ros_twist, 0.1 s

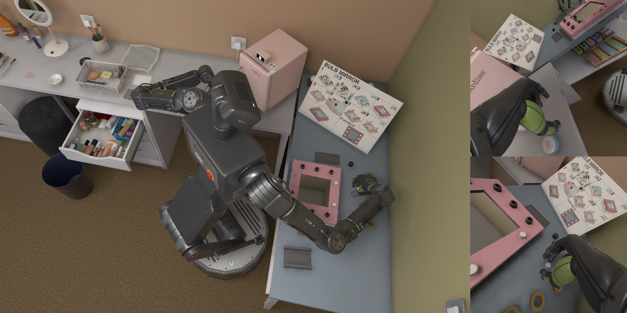R 514 -323 60, 0 4 -100, 52 86 4, 23, tips 15 28 124, 24 66 125, 7 65 125, -10 40 66, -21 39 60. L 255 339 137, -1 0 -100, -78 63 0, 37, tips 15 -12 124, 15 -82 125, 6 -44 74, -9 -41 66, -21 -39 60. Base. Camera -281 -530 1441, 27 41 -87, 84 -55 0

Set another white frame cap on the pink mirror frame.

right_twist: {linear: {x: 0.036, y: 0.008, z: -0.055}, angular: {x: -0.01, y: 0.00, z: 0.03}}
right_gripper: {position: 0.023}
right_thumb: {thumb_x: 0.000, thumb_y: 0.000, thumb_z: 0.000}
right_index: {index_x: 0.000, index_y: 0.000, index_z: 0.000}
right_middle: {middle_x: 0.000, middle_y: 0.000, middle_z: 0.000}
right_ring: {ring_x: 0.000, ring_y: 0.000, ring_z: 0.000}
right_little: {little_x: 0.000, little_y: 0.000, little_z: 0.000}
left_twist: {linear: {x: 0.004, y: 0.004, z: -0.003}, angular: {x: 0.00, y: 0.00, z: 0.00}}
left_gripper: {position: 0.036}
left_thumb: {thumb_x: 0.000, thumb_y: 0.000, thumb_z: 0.000}
left_index: {index_x: 0.000, index_y: 0.000, index_z: 0.000}
left_middle: {middle_x: 0.000, middle_y: 0.000, middle_z: 0.000}
left_ring: {ring_x: 0.000, ring_y: 0.000, ring_z: 0.000}
left_little: {little_x: 0.000, little_y: 0.000, little_z: 0.000}
cmd_vel: {linear: {x: 0.000, y: 0.000}, angular: {z: 0.00}}
